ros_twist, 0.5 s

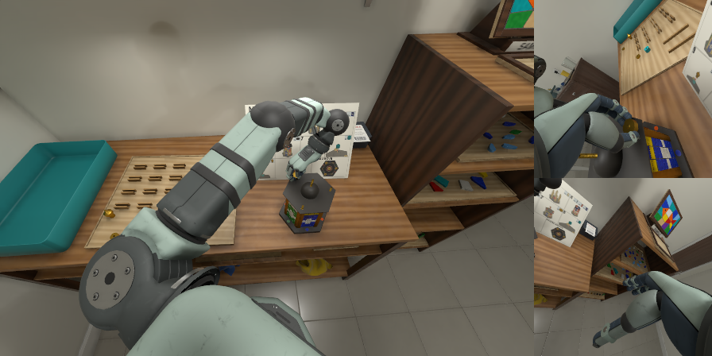R 404 -253 422, 1 0 -100, 100 0 1, 81, tips 13 -10 103, 18 89 104, 3 90 105, -11 90 102. L 508 179 167, -1 -1 -100, 90 -44 0, 19, tips 13 -22 104, 20 -54 105, 5 -53 104, -9 -36 47. Base. Head 33 53. Camera 118 38 683, 50 33 -80, 55 -84 0

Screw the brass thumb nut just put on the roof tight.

right_twist: {linear: {x: 0.000, y: 0.000, z: 0.000}, angular: {x: 0.00, y: 0.00, z: 0.00}}
right_gripper: {position: 0.081}
right_thumb: {thumb_x: 0.000, thumb_y: 0.000, thumb_z: 0.000}
right_index: {index_x: 0.000, index_y: 0.000, index_z: 0.000}
right_middle: {middle_x: 0.000, middle_y: 0.000, middle_z: 0.000}
right_ring: {ring_x: 0.000, ring_y: 0.000, ring_z: 0.000}
left_twist: {linear: {x: -0.001, y: 0.000, z: 0.013}, angular: {x: 0.00, y: 0.01, z: 0.37}}
left_gripper: {position: 0.025}
left_thumb: {thumb_x: 0.000, thumb_y: 0.022, thumb_z: 0.005}
left_index: {index_x: 0.002, index_y: -0.014, index_z: 0.002}
left_middle: {middle_x: 0.001, middle_y: -0.011, middle_z: 0.002}
left_ring: {ring_x: 0.000, ring_y: 0.000, ring_z: 0.000}
cmd_vel: {linear: {x: 0.000, y: 0.000}, angular: {z: 0.000}}
head: {pan: 0.00, tilt: 0.00}
